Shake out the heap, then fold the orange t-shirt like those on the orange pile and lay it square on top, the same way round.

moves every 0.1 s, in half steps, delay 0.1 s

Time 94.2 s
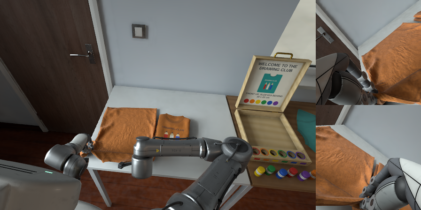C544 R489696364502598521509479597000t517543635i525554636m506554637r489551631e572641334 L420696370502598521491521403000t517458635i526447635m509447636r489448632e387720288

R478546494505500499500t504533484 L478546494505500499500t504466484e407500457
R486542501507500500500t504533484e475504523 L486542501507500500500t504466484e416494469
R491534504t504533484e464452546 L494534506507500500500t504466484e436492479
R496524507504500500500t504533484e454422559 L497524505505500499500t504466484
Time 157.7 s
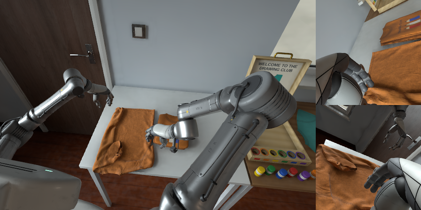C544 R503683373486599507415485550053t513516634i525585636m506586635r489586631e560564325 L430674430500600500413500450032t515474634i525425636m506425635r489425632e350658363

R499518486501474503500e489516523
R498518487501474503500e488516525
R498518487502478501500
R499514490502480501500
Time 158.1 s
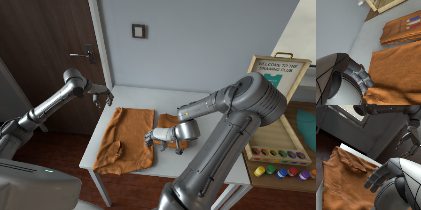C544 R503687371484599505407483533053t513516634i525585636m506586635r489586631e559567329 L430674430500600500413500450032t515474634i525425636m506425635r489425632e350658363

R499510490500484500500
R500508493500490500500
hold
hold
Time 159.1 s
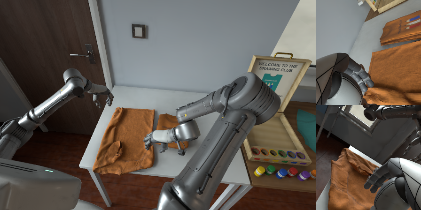C544 R502690369484599504405484526045t514521634i525581636m506582635r489583631e557569332 L430674430500600500413500450032t515474634i525425636m506425635r489425632e350658363

R493532491496500486500t500501500i500497500m500499500r500496500
R493536491497500485500t500506499i500495499m500498500
R493536491497500485500t500501500i500500499m500498500r500499500
R494538494496498486500r500499500
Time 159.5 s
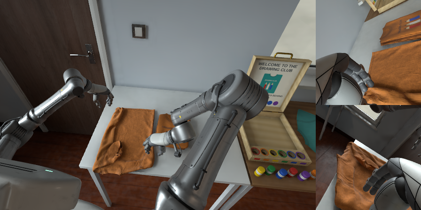C544 R502697368494600502404494526036t514525634i525576635m506579635r489578631e551570337 L430674430500600500413500450032t515474634i525425636m506425635r489425632e350658363

R494538494497498489500
R496540495m500499500
R498540496
R499532497
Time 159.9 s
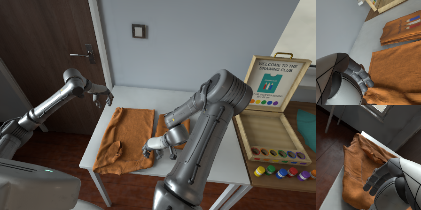C544 R501704367500600500403500525037t514525634i525577635m506578635r489578631e548574342 L430674430500600500413500450032t515474634i525425636m506425635r489425632e350658363

R499522497
hold
hold
R498498499
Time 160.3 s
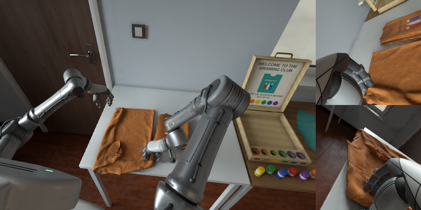C544 R501709367500600500403500525037t514525634i525577635m506577635r489577631e550579343 L430674430500600500413500450032t515474634i525425636m506425635r489425632e350658363

hold
Ri501500501
hold
R498498499
hold
Rm501500500
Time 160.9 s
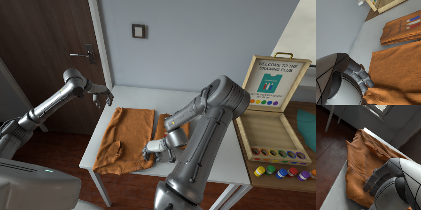C544 R500709367500600500403500525036t514525634i525577636m506577635r489577631e550579343 L430674430500600500413500450032t515474634i525425636m506425635r489425632e350658363

hold
R501500498i499500500
R501502498
Rm499500500
R499502497
Ri500500499
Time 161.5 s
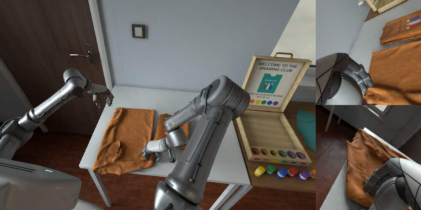C544 R500709367500600500403500525036t514524634i525577636m506577635r489577631e550580344 L430674430500600500413500450032t515474634i525425636m506425635r489425632e350658363

hold
Rm500501500
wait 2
Rt500502500i500500501m500499501r500498500
Rt501505500i500497501m500496501r500495500
Rt501505500m500495500
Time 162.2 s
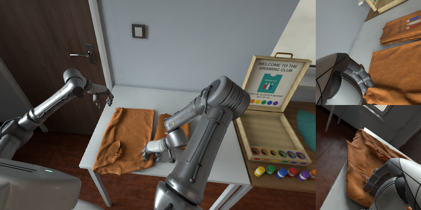C544 R500709367500600500403500525035t514525634i525577635m506576635r489576631e550580344 L430674430500600500413500450032t515474634i525425636m506425635r489425632e350658363

Rt501505500i500495500m500494500r500495500
Rt501504500i500494500m500494500r500495500
Rt501504500i500494500m500495500r500495500
Rt501504500i500494500m500494500r500495500
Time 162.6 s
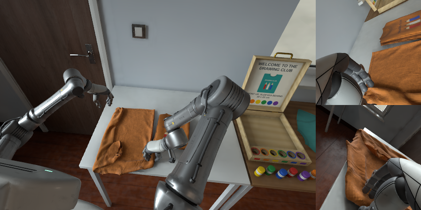C544 R500709367500600500403500525021t515532634i525570636m506569636r489569631e550580344 L430674430500600500413500450032t515474634i525425636m506425635r489425632e350658363

R501502498t501504500i500494500m500494500r500495500
Rt501504500i500494500m500495500r500495500
Rt501504500i500494500m500494500r500495500
Rt501504500i500494500m500495500r500495500
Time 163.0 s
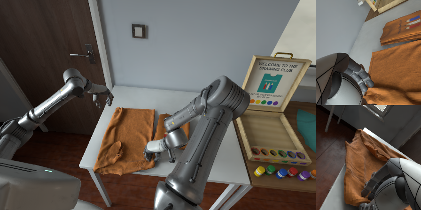C544 R500709367500600500403500525009t516537634i525562636m506562636r489563631e550580344 L430674430500600500413500450032t515474634i525425636m506425635r489425632e350658363

Rt501504500i500494500m500495500r500495500
Rt501504500i500494500m500494500r500495500
Rt501504500i500493499m500494500r500495500
Rt501505500i500493498m500494499r500495500
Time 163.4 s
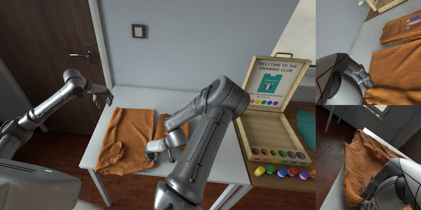C544 R500709367500600500403500525001t517540635i525557636m506557636r489557631e550580344 L430674430500600500413500450032t515474634i525425636m506425635r489425632e350658363

R501504498t501506500m500495499r500495500
Rt501504499i500498499m500498499
R501502498t502516494i498492497m500495497
Rt503528489i496486494m499492496
Rt504535484i494481492m499489495
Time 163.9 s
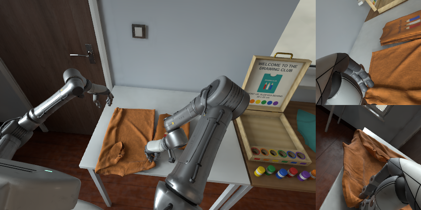C544 R500710367500600500403500525000t517540635i526554635m506553635r489552632e550580344 L430674430500600500413500450032t515474634i525425636m506425635r489425632e350658363

Rt504534484m499490495
Rt504533484
Rt504534484
Rt504534484m500491495
Rt504534484
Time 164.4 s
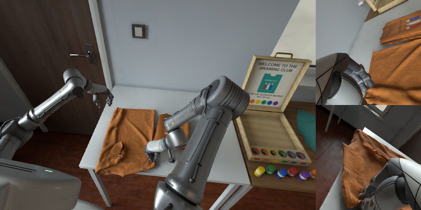C544 R500710367500600500403500525000t517542635i527553635m505552635r489552631e550580344 L430674430500600500413500450032t515474634i525425636m506425635r489425632e350658363

Rt504534484
Rt504534484
Rt504534484
R501502498t504534484
Rt504534484
Rt504534484
Rt504534484
Rt504534484
Rt504534484
Rt504534484
Rt504534484
Rt504534484
Rt504534484
Rt504534484
Rt504534484
Rt504534484
R501498498t504534484
R501494498501500503500t504534484
R499488497501502505500t504534484
R497478498502502508500t504533484
R494466499503502511500t504533484
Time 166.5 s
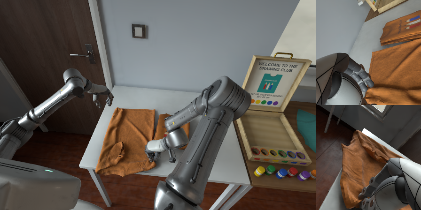C544 R500709367498600500403498526000t517542635i527553635m505551635r489552631e551580343 L430674430500600500413500450032t515474634i525425636m506425635r489425632e350658363

R485460498t504533484
R478458498t504533484
R469460501499500497500t504533484
R464464502499500495500t504533484
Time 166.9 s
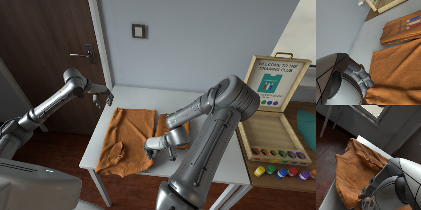C544 R497700368493600502404493527000t517542635i527553635m505551635r489552631e551573339 L430674430500600500413500450032t515474634i525425636m506425635r489425632e350658363

R458470501500500493500t504533484
R455476501498500492500t504533484
R452482502498500492500t504533484
R448486502496500491500t504533484
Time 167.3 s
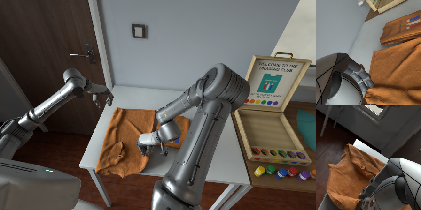C544 R488695368499600500404499527000t517542635i527553635m505551635r489552631e539566342 L430674430500600500413500450032t515474634i525425636m506425635r489425632e350658363

R448490502497500489500t504533484
R448492502497500489500t504533484
R448498502499500490500t504533484
R451504501497498489500t504533484
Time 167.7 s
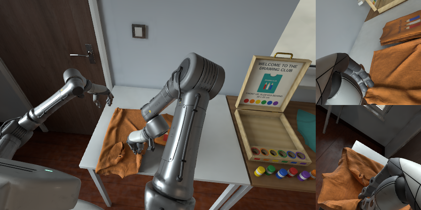C544 R479693369506600498404506527000t517542635i527553635m505551635r489552631e526563344 L430674430500600500413500450032t515474634i525425636m506425635r489425632e350658363

R452512502498500487500t504533484
R452518502498500487500t504533484
R452522502498500487500t504533484
R458524501497500489500t504533484
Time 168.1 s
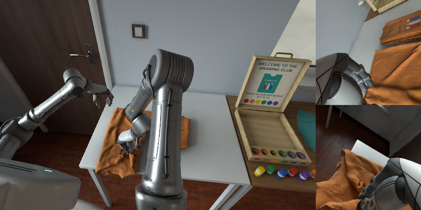C544 R468696370516599496405516526000t517542635i527553635m505551635r489552631e501562347 L430674430500600500413500450032t515474634i525425636m506425635r489425632e350658363

R465526500497500489500t504533484
R474526501499500490500t504533484
R482522499498500492500t504533484
R489514498499500495500t504533484
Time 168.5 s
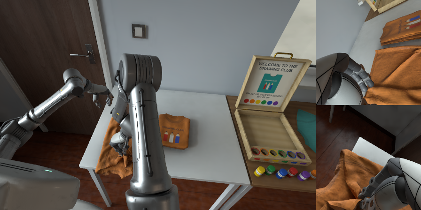C544 R461701370523597494406524526000t517542635i527553635m505551635r489552631e488565347 L429674430500600500413500450032t515474634i525425636m506425635r489425632e350658363

R497506498t504533484
Rt504533484
Rt504533484
R502500497t504533484
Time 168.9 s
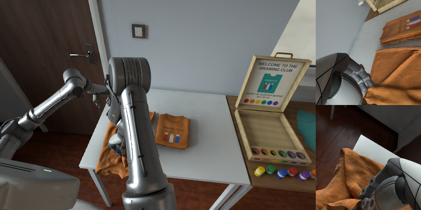C544 R460703371525596493407526525000t517542635i527553635m505551635r489552631e483567347 L430674430500600500413500450032t515474634i525425636m506425635r489425632e351658363

Rt504533484
Rt504533484
Rt504533484
Rt504533484
Rt504533484
R501500498t504533484
R498504499t504533484
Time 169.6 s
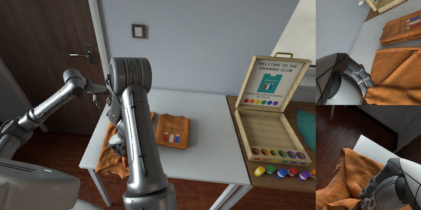C544 R460703370525596493407526525000t517542635i527553635m505551635r489552631e484567347 L430674430500600500413500450032t515474634i525425636m506425635r489425632e350658363

R497508498t504533484
R496510500t504533484
Rt504533484
R501502498t504533484
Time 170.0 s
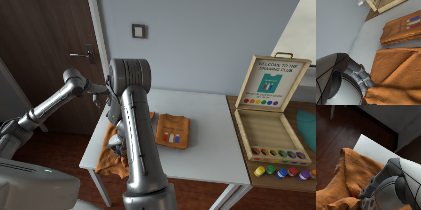C544 R459705371525596493407526525000t517542635i527553635m505551635r489552631e483569348 L430674430500600500413500450032t515474634i525425636m506425635r489425632e350658363

Rt504533484
Rt504533484
Rt504533484
Rt504533484
Rt504533484
R504498498t504533484
Rt504533484
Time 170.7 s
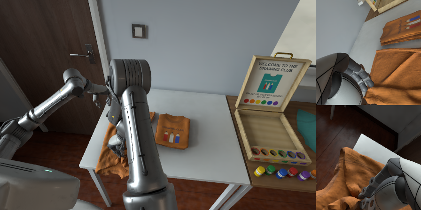C544 R459705371525596493407526525000t517542635i527553635m505551635r489552631e483569348 L430674430500600500413500450032t515474634i525425636m506425635r489425632e350658363

Rt504533484
R502498497t504533484
Rt504533484
Rt504533484
Rt503528488i495486494m501495497r500502500
Rt500510495i498501499m501507500r500508500
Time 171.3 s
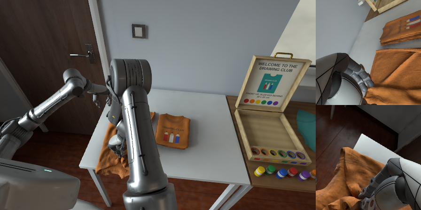C544 R459705371525596493407526525000t517542635i527553635m505551635r489552631e483568348 L430674430500600500413500450032t515474634i525425636m506425635r489425632e350658363

Rt498490499i497516500m502517500r500519501
Rt497483500i496520500m501522502r500521500
Rt497479501i498519499m501516500
Rt498489501i499511500m500509500
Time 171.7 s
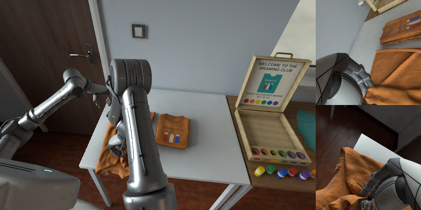C544 R459705371525597493407526525014t516536634i526565635m507567635r489568632e483568348 L430674430500600500413500450032t515474634i525425636m506425635r489425632e350658363

Rt500497500i499504500
Rt500501500m500501500
Ri500499500
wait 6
R499492497501500503500
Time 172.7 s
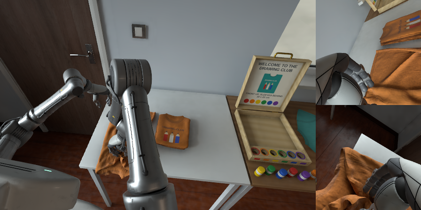C544 R459705371525597493407526525033t515526634i525575635m507575635r489575631e483568348 L430674430500600500413500450032t515474634i525425636m506425635r489425632e350658363

R497484498501500505500
R496472500502500508500
R496464500503500511500
R497458501505500515500
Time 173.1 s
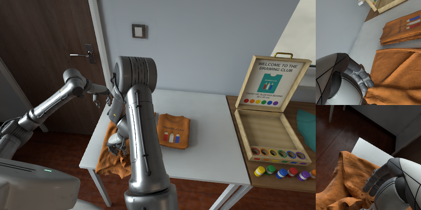C544 R458700371520598494406521526033t515526634i525575635m507575635r489575631e489565348 L430674430500600500413500450032t515474634i525425636m506425635r489425632e350658363

R504456500504500516500
R513458501503500518500
R521462500503500518500
R531466502506500517500
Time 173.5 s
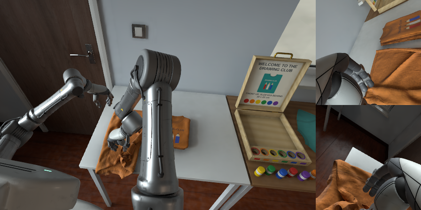C544 R459693371510599497404510526033t515526634i525575635m507575635r489575631e501562347 L430674430500600500413500450032t515474634i525425636m506425635r489425632e351658363

R541470501504500516500
R549474503503500515500
R550480502504500514500
R547486502503500511500
